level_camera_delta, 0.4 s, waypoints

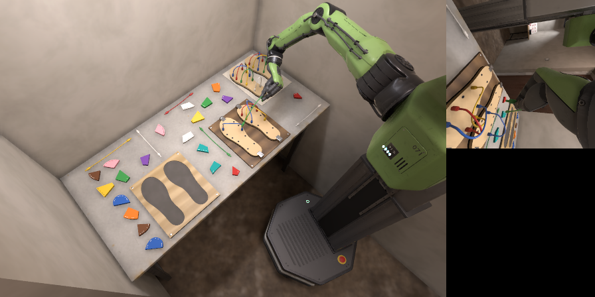R 184 931 783, -59 65 -48, 54 -12 -83, 0, tips 14 40 125, 17 53 126, 6 44 66, -10 42 59. Base. Camera 1105, 1 87 49, 100 -1 0

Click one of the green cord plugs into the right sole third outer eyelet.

R511487512497496501500t501509497i502489496m500500501r500499500 B500500500
